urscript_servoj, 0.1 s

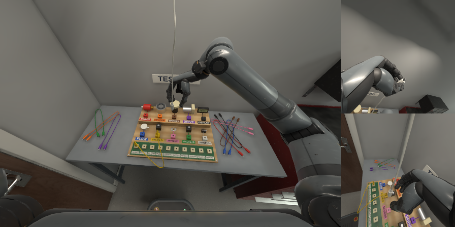R joints 51 49 -30 122 86 -84 31, 479 -25 322, -33 16 -93, 67 74 -11, 37, tips 17 20 124, 26 74 125, 6 73 125, -13 40 67. L joints 111 64 -38 99 94 -69 110, 477 -12 829, 9 -93 -34, -100 -10 0, 7, tips 16 -34 124, 24 -58 124, 6 -58 124, -14 -43 56. Torso joints 749. Base. Head 0 49. Camera 128 0 641, 66 0 -75, 0 -100 0
servoj([0.8875, 0.8587, -0.5218, 2.1321, 1.4980, -1.4621, 0.5480]) # right
rq_move(158) # right
set_thumb([0.017, 0.020, 0.124]) # right
set_index([0.026, 0.074, 0.125]) # right
set_middle([0.006, 0.073, 0.125]) # right
set_ring([-0.013, 0.040, 0.067]) # right
servoj([1.9312, 1.1192, -0.6588, 1.7268, 1.6449, -1.1990, 1.9217]) # left
rq_move(237) # left
set_thumb([0.016, -0.034, 0.124]) # left
set_index([0.024, -0.058, 0.124]) # left
set_middle([0.006, -0.058, 0.124]) # left
set_ring([-0.014, -0.043, 0.056]) # left
set_torso([0.749])
set_base([0.000, 0.000, 0.0000])
set_head([-0.0001, 0.8485])

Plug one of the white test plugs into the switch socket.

set_index([0.025, 0.074, 0.125]) # right
rq_move(255) # left
set_thumb([0.018, -0.047, 0.119]) # left
set_index([0.024, -0.052, 0.123]) # left
set_middle([0.006, -0.051, 0.122]) # left
set_base([0.000, 0.000, 0.0002])
